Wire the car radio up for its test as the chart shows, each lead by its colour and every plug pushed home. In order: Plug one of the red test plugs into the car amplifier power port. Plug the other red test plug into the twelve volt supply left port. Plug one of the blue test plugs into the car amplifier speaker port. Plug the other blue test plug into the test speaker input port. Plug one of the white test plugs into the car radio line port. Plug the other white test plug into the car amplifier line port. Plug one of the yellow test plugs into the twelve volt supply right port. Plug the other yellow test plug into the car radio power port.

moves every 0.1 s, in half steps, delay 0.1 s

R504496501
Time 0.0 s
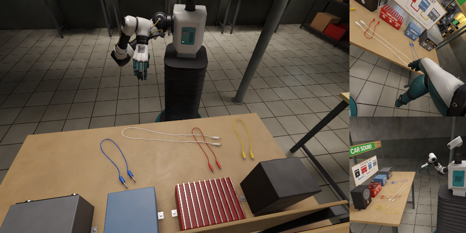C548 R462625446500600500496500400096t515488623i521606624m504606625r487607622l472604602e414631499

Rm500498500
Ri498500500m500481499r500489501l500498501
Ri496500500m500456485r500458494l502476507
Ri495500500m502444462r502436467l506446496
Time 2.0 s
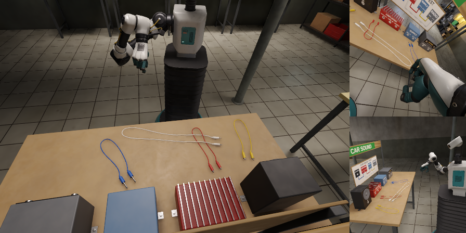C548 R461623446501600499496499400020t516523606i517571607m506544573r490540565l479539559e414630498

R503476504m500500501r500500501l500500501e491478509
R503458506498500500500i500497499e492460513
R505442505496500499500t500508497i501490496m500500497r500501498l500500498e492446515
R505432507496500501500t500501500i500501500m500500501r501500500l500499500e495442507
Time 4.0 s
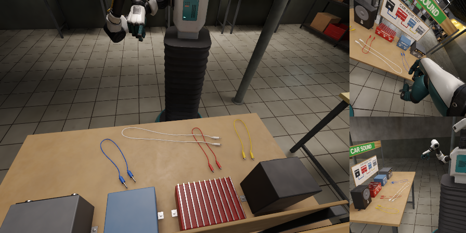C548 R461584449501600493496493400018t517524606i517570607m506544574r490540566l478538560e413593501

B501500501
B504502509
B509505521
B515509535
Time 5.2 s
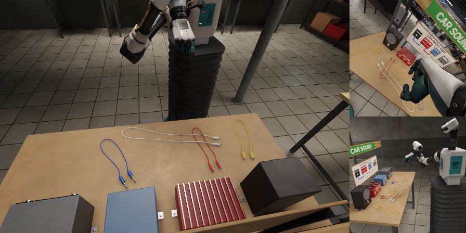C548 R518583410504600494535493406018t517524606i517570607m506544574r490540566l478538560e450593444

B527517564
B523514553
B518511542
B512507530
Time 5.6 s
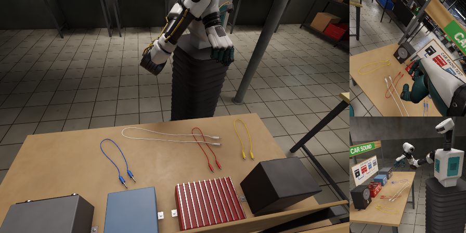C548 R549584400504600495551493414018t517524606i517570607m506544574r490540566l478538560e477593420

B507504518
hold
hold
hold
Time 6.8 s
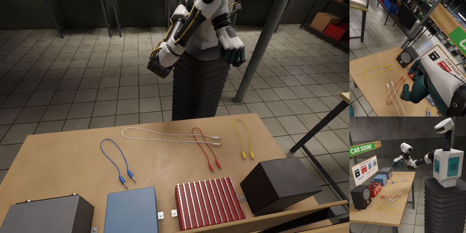C548 R555583399505600495555493417018t517524606i517570607m506544574r490540566l478538560e486593414

E439523
E408535
E390542
E390542
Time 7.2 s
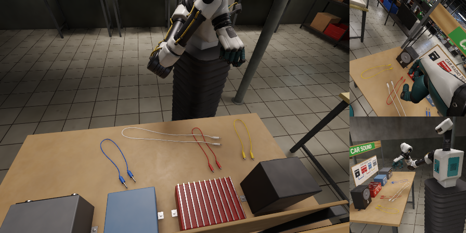C548 R555583399505600495555493417018t517524606i517570607m506544574r490540566l478538560e486593414

E410534
E443522
hold
hold
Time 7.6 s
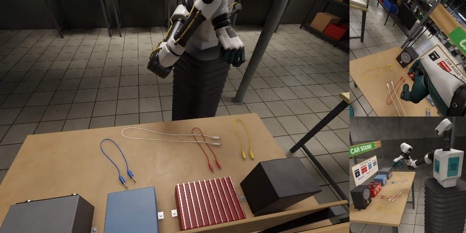C548 R555583399505600495555493417018t517524606i517570607m506544574r490540566l478538560e486593414

hold
hold
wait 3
R505496503
R507498503502500498500
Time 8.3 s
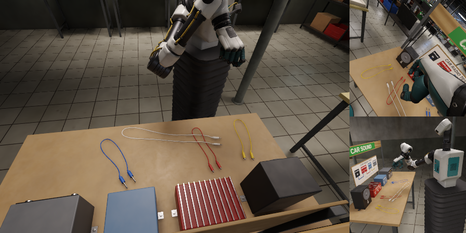C548 R555583399505600495555493417018t517524606i517570607m506544574r490540566l478538560e486593414

R513498502505500493500
R516500501508502490500
R523500502510502488500
R527500503513502483500
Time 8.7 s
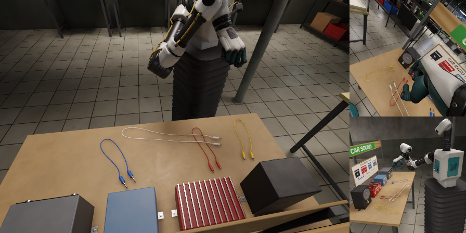C548 R558584399510600499554494416018t517524606i517570607m506544574r490540566l478538560e487594414

R531500502517504481500
R535500502520506478500
R539500503523506473500
R543498502527506469500
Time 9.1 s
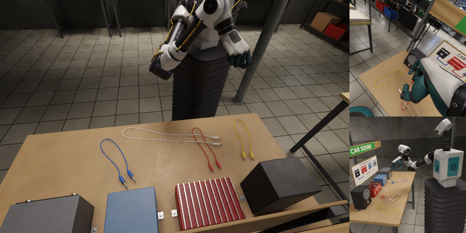C548 R565584400524596511551497414018t517524606i517570607m506544574r490540566l478538560e488597415

R545496500531508468500
R548494497536512465500
R550492495540514462500
R550490493545516459500
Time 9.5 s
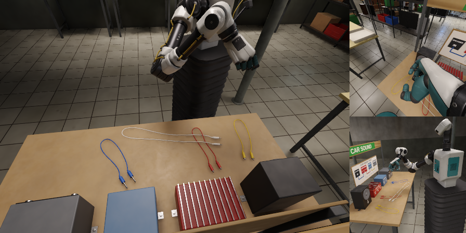C548 R575583400548583530545507411018t517524606i517570607m506544574r490540566l478538560e489601417

R546488487549518458500
R543486480555522455500
R539486470559524454500
R535486461562526454500
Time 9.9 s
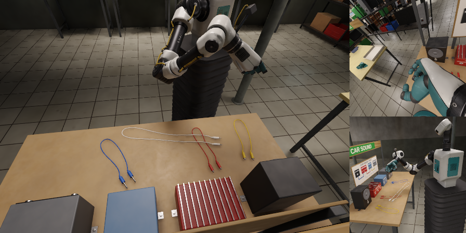C548 R585580396574549547538528412018t517524606i517570607m506544574r490540566l478538560e491606420

R529490450568530451500
R521494439574532449500
R509502427578534449500
R498514413582538450500
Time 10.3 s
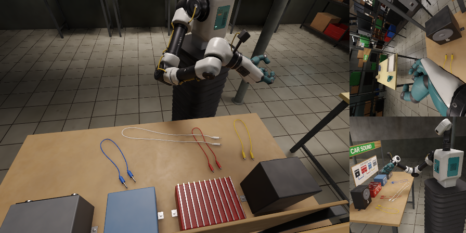C548 R591577384591496540535557426018t517524606i517570607m506544574r490540566l478538560e492612425

R485532399586542449500
R469552392590546446500
R454574387592548446500
R436600386595552443500
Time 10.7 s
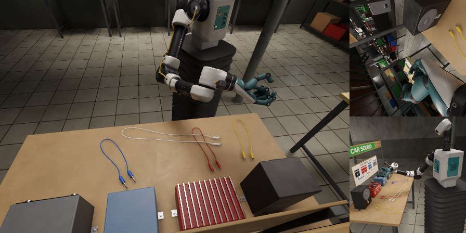C548 R586583361587450494543580459018t517524606i517570607m506544574r490540566l478538560e493619432

R418628389595558443500
R400658401595562443500
R383684418593566444500
R375688444585570443500
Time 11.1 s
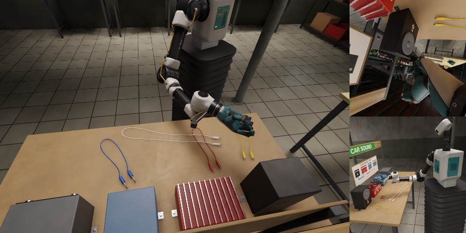C548 R566612336548449428566575492018t517524606i517570607m506544574r490540566l478538560e493626441

R383660463571572446500
R403608473551570448500
R425558480535568451500
R436536486527566450500
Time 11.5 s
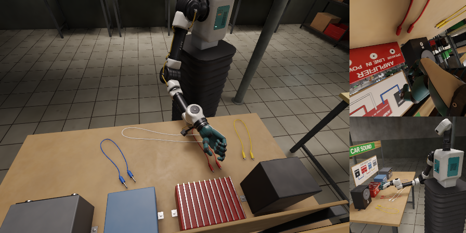C548 R541643326491483402586549483018t517524606i517570607m506544574r490540566l478538560e496631449

R444526492523566449500
R453524499519566441500
R468520504518562432500
R485512505511556427500
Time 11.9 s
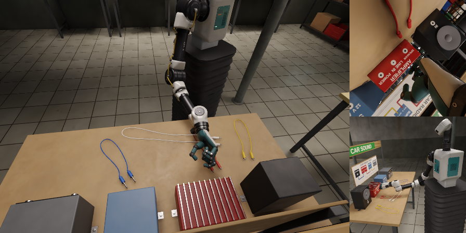C548 R528652325446512417584520449018t517524606i517570607m506544574r490540566l478538560e503633450

R498506502505550428500
R505504503503546430500
R507502505501546429500
R509502506497546431500
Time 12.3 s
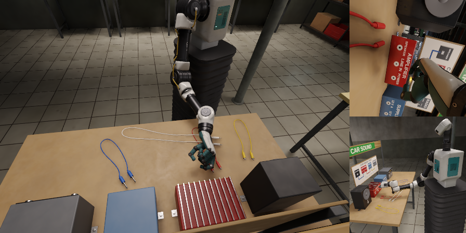C548 R526656327436548440562485423018t517524606i517570607m506544574r490540566l478538560e511633447

R514504508496546436500
R516502509496546438500
R518500509495546440500
R516498509493546442500
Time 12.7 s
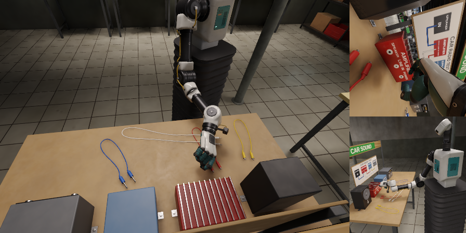C548 R529658329448574458521463409018t517524606i517570607m506544574r490540566l478538560e517632445

R518498511492546445500
R518498511492546449500
R518496511491544451500
R518494511491542455500
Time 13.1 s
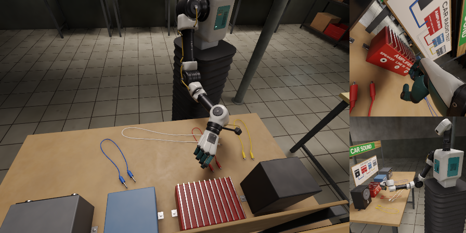C548 R533659330468589467475459412018t517524606i517570607m506544574r490540566l478538560e523630443

R519494513492542459500
R518492511493542461500
R518494511491540463500
R516492511492540467500
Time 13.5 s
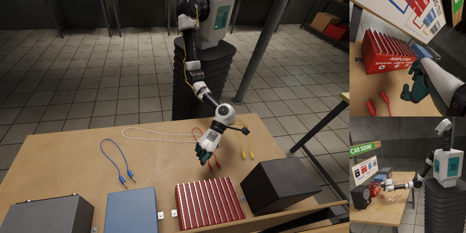C548 R538659332487594469439467428018t517524606i517570607m506544574r490540566l478538560e528628441

R515492514492538469500
R514490512493534473500
R514492512493532475500
R512490512492532477500
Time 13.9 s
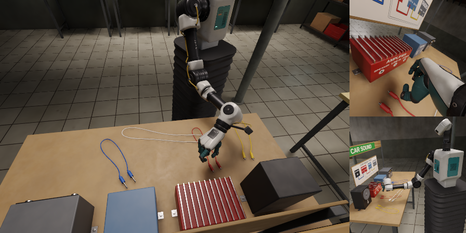C548 R541658334499594465417480448018t517524606i517570607m506544574r490540566l478538560e533626439

R510490512492530481500
R510492512495526483500
R510492510495524485500
R508492511495522487500
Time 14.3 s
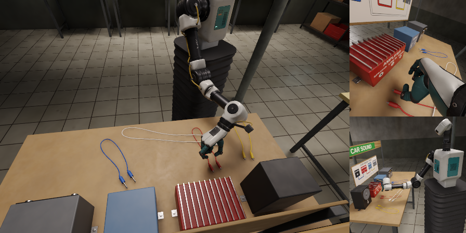C548 R544657336504592460406490468018t517524606i517570607m506544574r490540566l478538560e536625438

R508492509496518489500
R506492509496516491500
R505492507499514492500
R505494507499512494500
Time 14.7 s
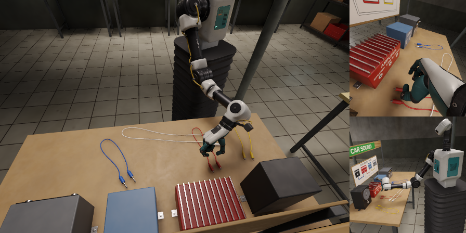C548 R545656337506590457402497481018t517524606i517570607m506544574r490540566l478538560e538624438

R503494506497508496500
R501496506498504498500
R501496504500502498500
hold
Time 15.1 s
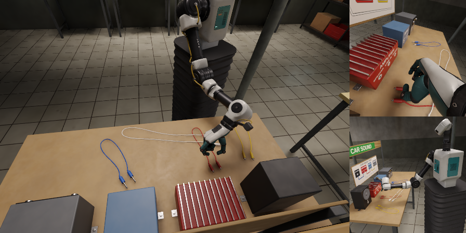C548 R545656338506589456401499486018t517524606i517570607m506544574r490540566l478538560e539623437

hold
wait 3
R501492504
hold
hold
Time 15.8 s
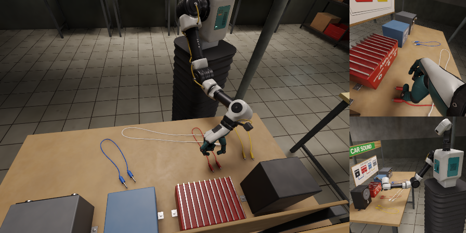C548 R546656338506590456401500486018t517524606i517570607m506544574r490540566l478538560e539623437

R503496504
hold
hold
R501526504t500501500
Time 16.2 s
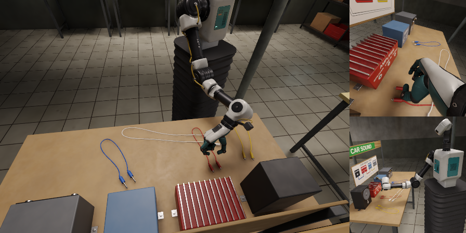C548 R546655338506590456401500486018t517524606i517570607m506544574r490540566l478538560e539623437

R501558504t501506498i501495498m500500499r500500499l501501499
R499576504500502500500t500503500i500496500m500500499r500499500l501501500
R500566502t500507498i501494498r500500499l500501499
R501542504t500500501i500500501m500500501r500500501l500500501
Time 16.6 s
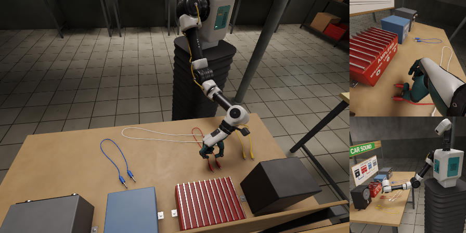C548 R546665338506590456401500486013t518528605i518567606m506544574r490540566l479539559e539624438

R501514504t500504499i501495499m500500499r500500499l500500499
Rt500496501i500501501m500500501r500500501l500500501
Rt500498501i500501501
R500496502t500497501m500500501
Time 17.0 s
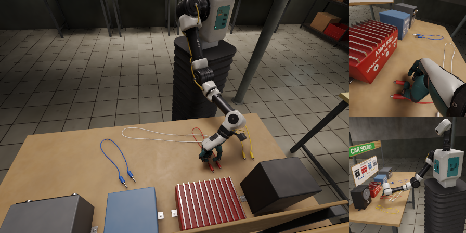C548 R546671338506590456401500487008t517530605i518564606m506543573r490540565l479539559e539624438

Ri499501501
hold
hold
R504514487498498500500
R505530473
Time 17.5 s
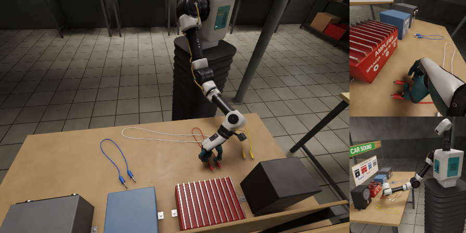C548 R546671338506590456401500487013t517528606i517566608m506543574r490540566l478539560e539624438

R502530477
R496518489
R491508498
R490502500
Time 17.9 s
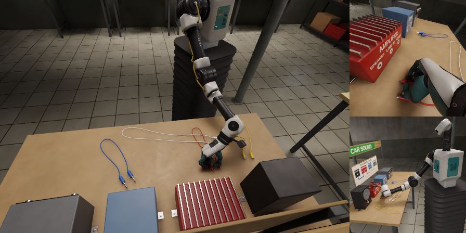C548 R546678334506589455401500486013t517528606i517566608m506543574r490540566l478539560e541619433

R490500500
R489500498
R489502498
R492504500
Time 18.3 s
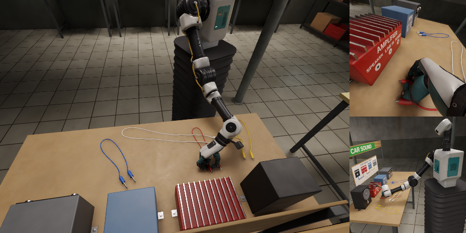C548 R544679333506589455401500486013t517527606i517566608m506543574r490540566l478539560e540619432

R494504501
R498504500
R500502502
hold
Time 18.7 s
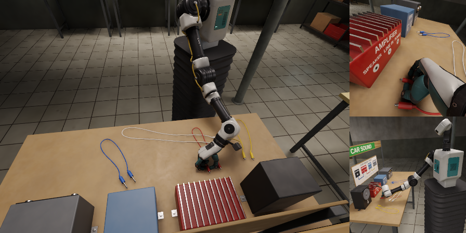C548 R542680332506589455401500486012t517528606i517566608m506543574r490540566l478539560e540619431

hold
hold
R501502504t500505500i501495500
R501504504
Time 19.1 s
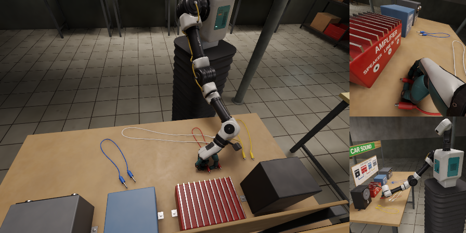C548 R542680332506589455401500486012t517528606i517566608m506543574r490540566l478539560e540618431

hold
Rt499498500i500495500
R499504504i500495500
hold
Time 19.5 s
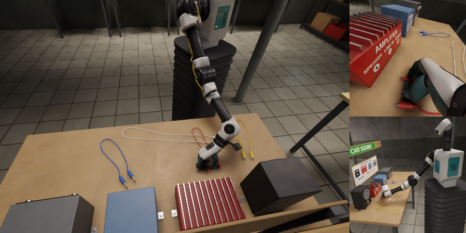C548 R542680332506589455401500486007t518530606i518560607m506543574r490540566l478539560e540618431

Ri500496501
Ri500496501
Ri501496501
Ri501495500
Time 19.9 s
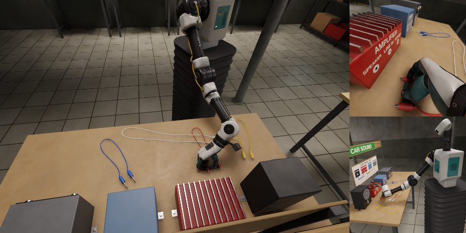C548 R542680332506589455401500486006t518529606i519555608m506543574r490540566l478539560e540618431

Rt500502500i500499499r500500499
Rt500501500i500501499
R503500506t499498501i498509500
Rt499493502i498515501
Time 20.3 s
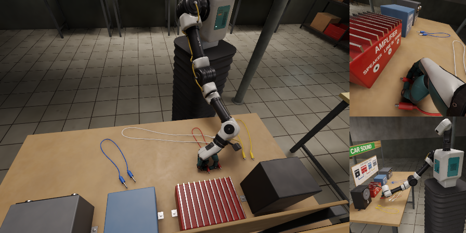C548 R542680332506589455401500486004t518530605i519554607m506543574r490540566l478539560e540618431

R501498504t499492503i498516501
R501488504t499492502i498514500r500500501
R501470506t499494500i499509499
R501458506500492500500t499497499i500502500
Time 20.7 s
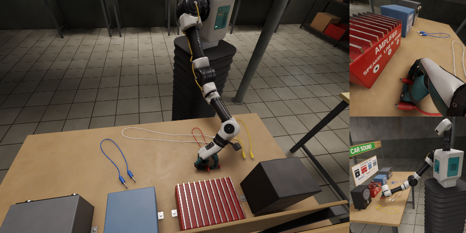C548 R542679332506589455401500486021t517522608i517572608m506543574r490540566l478539560e540619431

R496456513500482500500t500500499i500499500
R492468520500472500500t500502500
R492478522500466500500i500499500
R494488520500470502500t500501500i500499500
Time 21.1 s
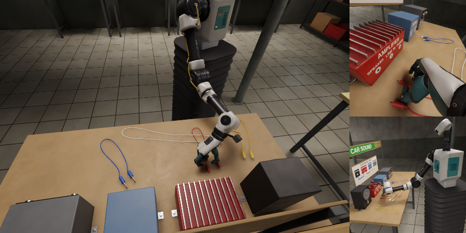C548 R542672335513589457404500472022t517521606i517573607m506543574r490540566l478539560e534625438

R496492513498482500500
R501496506498492500500
hold
R500498502
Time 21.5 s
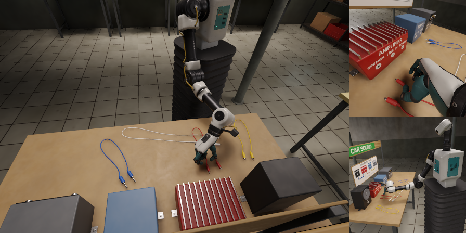C548 R541671337518589458408500460021t517522606i517572607m506543574r490540566l478539560e529629443

hold
hold
hold
R507514493502500500500t500504500i500495500
R513528483
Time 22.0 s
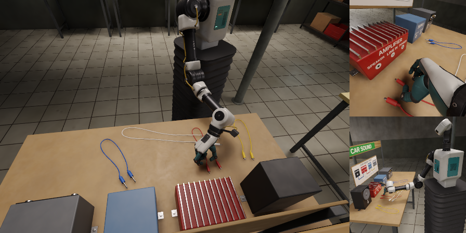C548 R541672336517589459408500460021t517522606i517572607m506543574r490540566l478539560e529629443

R512522486
Rt500503500i500498500
R502496502
R501496504t500499500i500498500r500500499
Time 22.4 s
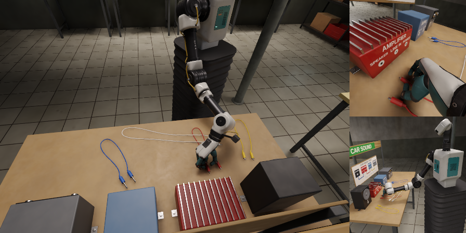C548 R543676334518590459408500460014t517527607i517567608m506543574r490540566l478539560e531627440

R498502502t500503498i501493498m500500498r500500498l501500498
R496510503t500500499i500498499m500500499r500500499l501500500
R496508501t501501500i500501500m500500501r500500501
R496504501r500500501
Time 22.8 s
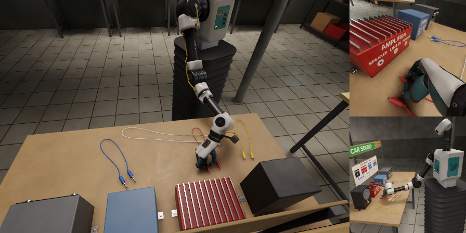C548 R542678334518590459408500460010t517528605i518563607m506543573r490540565l479539559e531627440

R496500501m500500501
R496500501
R494502503
R496502503
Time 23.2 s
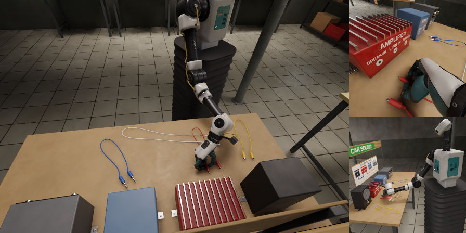C548 R541679333518590459408500460012t518528606i518566607m506543574r490540566l479539560e531627439

R498504502
R498504500
hold
hold
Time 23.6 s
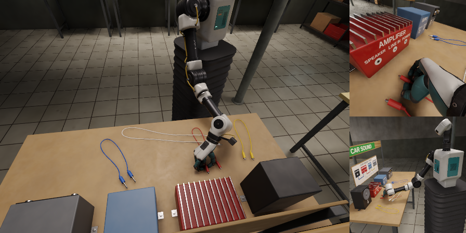C548 R541680333518590459408500460012t518528606i518566607m506543574r490540566l479539560e531627439

hold
R501500504t499505500i500496500
hold
Ri500496500
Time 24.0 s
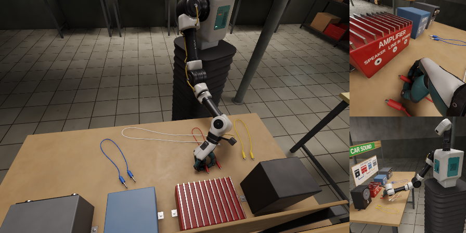C548 R541680333518590459408500460010t518529606i518564607m506543574r490540566l479539560e531627439

Ri501496500
Rt500502500i501496500
Rt500498501i501496501
Rt500496500i500496500
